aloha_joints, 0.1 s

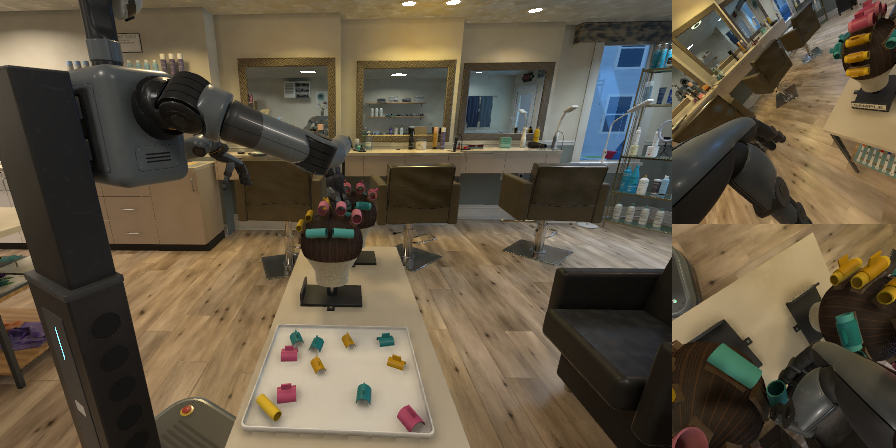R joints 46 49 -40 74 -135 100 160, 549 -326 270, -46 -67 -59, 60 26 -76, 17, tips 16 27 123, 25 61 125, 6 59 124, -14 43 56. L joints 24 47 -42 131 20 -89 62, 506 128 332, 0 0 -100, -100 0 0, 96, tips 17 13 122, 29 -106 123, 6 -107 125, -18 -107 121. Torso joints 777. Base. Camera -381 -857 568, 82 49 -30, 51 -86 -1
[0.415, 0.827, -0.734, 2.290, 0.347, -1.551, 1.086, 1.00, 0.017, 0.013, 0.122, 0.029, -0.106, 0.123, 0.006, -0.107, 0.125, -0.018, -0.107, 0.121, 0.810, 0.863, -0.701, 1.286, -2.364, 1.749, 2.794, 0.18, 0.016, 0.027, 0.123, 0.025, 0.061, 0.125, 0.006, 0.059, 0.124, -0.014, 0.043, 0.056, 0.777, 0.000, 0.000, 0.000]

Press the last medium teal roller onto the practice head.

[0.414, 0.827, -0.734, 2.291, 0.347, -1.552, 1.086, 1.00, 0.017, 0.013, 0.122, 0.029, -0.106, 0.124, 0.006, -0.107, 0.125, -0.018, -0.107, 0.121, 0.788, 0.895, -0.724, 1.377, -2.397, 1.714, 2.788, 0.02, 0.023, 0.065, 0.107, 0.023, 0.037, 0.114, 0.006, 0.044, 0.116, -0.013, 0.042, 0.057, 0.777, 0.000, 0.000, 0.000]
